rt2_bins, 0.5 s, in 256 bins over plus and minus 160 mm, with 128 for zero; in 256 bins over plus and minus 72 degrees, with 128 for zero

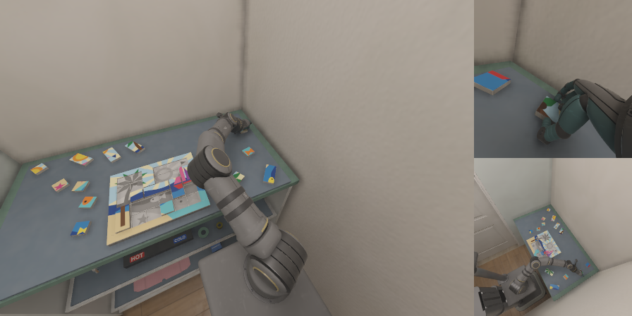R 647 -191 13, 42 -8 -91, 11 -98 14, 24, tips 13 14 90, 14 64 91, 5 36 62. Base. Camera 12 126 583, 61 -28 -74, -41 -91 0

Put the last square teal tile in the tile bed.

0 128 129 141 128 128 128 192 128 127 128 127 129 128 128 128 124 128 128 128
